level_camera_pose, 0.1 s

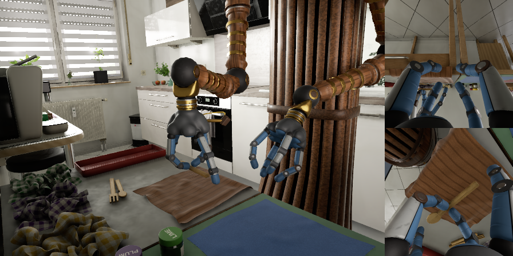R -22 288 748, 0 100 0, -83 0 -56, 7, tips 0 -14 163, 121 0 174, 0 13 163, -121 0 174. L 213 311 752, -56 71 -42, 83 49 -27, 56, tips 0 38 179, 38 0 179, 0 -38 179, -37 0 179. Base. Camera 1100, -1 22 98, 100 5 0
R495572437500600500417500444007t500500500i500500500m500500500r500500500 L553578438444571458583549473056t500500500i500500500m500500500r500500500 B500500500

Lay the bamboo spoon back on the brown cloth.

R499572438500600500418500443000t500504498m500494496 Lm499500500
